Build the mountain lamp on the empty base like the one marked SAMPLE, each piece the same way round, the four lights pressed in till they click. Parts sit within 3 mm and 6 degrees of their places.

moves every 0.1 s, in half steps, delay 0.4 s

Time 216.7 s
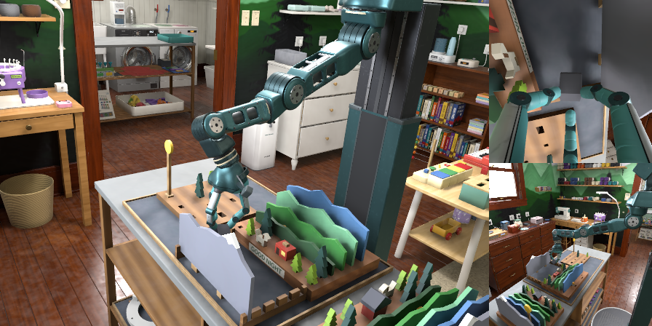C523 R495637480486598489401485492040t500474652i523513651m472516652e533563528

R523498485506442508500
R521498485506442510500
R521496483506440508500
R521496485508440508500
R521494483508440506500
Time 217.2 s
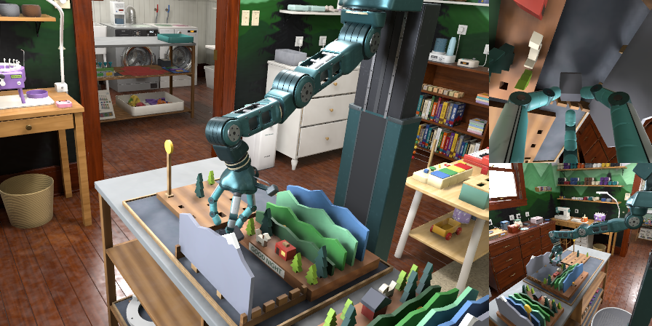C523 R500637476486598484419479445040t500474652i523513651m472516652e537561523

R523494483508442506500
R523492483508442506500
R523492485510440506500
R523490483510440504500
R525490483510442504500
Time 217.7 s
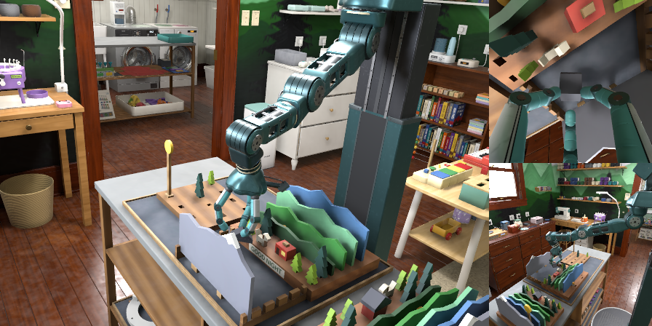C523 R506636471489598482468480407040t500474652i523513651m472516652e545561517

R529488485510442504500
R530486489510440502500
R530486489510440502500
R532488491508440502500
R534488493508440502500
